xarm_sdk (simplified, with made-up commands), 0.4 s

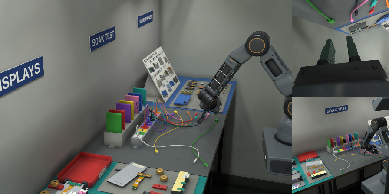R 425 -209 82, -11 -78 -61, 96 -24 14, 30. Base. Camera 374 1641 802, 20 -92 -34, -98 -21 0
arm.set_servo_cartesian([425.1, -208.7, 81.6, 167.6, 51.1, 66.0])
arm.set_gripper_position(274)
base.move(0.0, 0.0, 0.0)

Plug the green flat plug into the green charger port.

arm.set_servo_cartesian([400.2, -246.6, 37.7, 179.2, 60.5, 83.5])
